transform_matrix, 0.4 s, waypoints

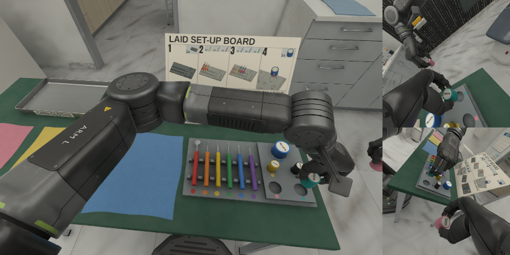R 356 -471 104, 0 0 -100, 34 94 0, 25, tips 15 26 124, 24 66 125, 7 66 125, -10 42 56, -22 42 51. L 294 -271 104, 0 -1 -100, -8 100 -1, 24, tips 14 -26 124, 25 -66 126, 6 -65 125, -10 -43 56, -22 -42 51. Base. Head 6 49. Camera 92 4 516, 62 7 -78, 10 -100 -1
right matrix: -0.939 0.343 -0.002 0.356 0.343 0.939 -0.001 -0.471 0.002 -0.001 -1.000 0.104; gripper: 0.025; thumb: 0.015 0.026 0.124; index: 0.024 0.066 0.125; middle: 0.007 0.066 0.125; ring: -0.010 0.042 0.056; little: -0.022 0.042 0.051
left matrix: -0.997 -0.083 -0.002 0.294 -0.083 0.997 -0.005 -0.271 0.003 -0.005 -1.000 0.104; gripper: 0.024; thumb: 0.014 -0.026 0.124; index: 0.025 -0.066 0.126; middle: 0.006 -0.065 0.125; ring: -0.010 -0.043 0.056; little: -0.022 -0.042 0.051
base: 0.000 0.000 0.000
head: 0.098 0.850

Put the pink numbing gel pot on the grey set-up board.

right matrix: -0.939 0.343 -0.002 0.356 0.343 0.939 0.000 -0.471 0.002 -0.001 -1.000 0.104; gripper: 0.010; thumb: 0.016 0.040 0.121; index: 0.023 0.059 0.123; middle: 0.006 0.058 0.122
left matrix: -0.996 -0.092 -0.003 0.293 -0.092 0.996 -0.004 -0.278 0.003 -0.003 -1.000 0.093; gripper: 0.009; thumb: 0.016 -0.041 0.120; index: 0.023 -0.056 0.123; middle: 0.006 -0.061 0.124; little: -0.021 -0.042 0.051
head: 0.101 0.849
